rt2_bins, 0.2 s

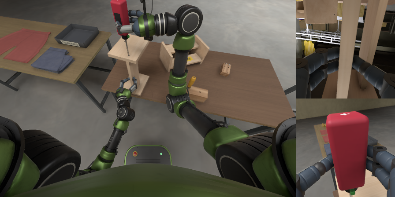R 551 98 494, 58 80 -15, 81 -58 2, 35, tips 0 -22 142, 12 30 147, -12 30 148. L 542 105 168, 94 -35 -1, 35 94 0, 13, tips 0 15 144, 12 -15 146, -12 -15 146. Base. Head 0 60. Camera 96 0 701, 50 0 -87, 0 -100 0

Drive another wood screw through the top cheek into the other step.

0 128 128 127 128 128 128 216 128 128 128 128 128 128 128 128 128 128 128 128 128 128 128 255 128 129 128 128 127 129 128 127 128 128 128 128 128 128
